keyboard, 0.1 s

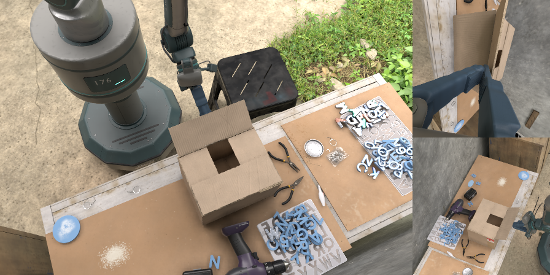R 0 861 451, 35 60 -72, 8 -78 -62, 0. Camera 1065, 0 91 40, 100 0 0

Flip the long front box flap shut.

> d4 r9 s11 i4 e1 l1
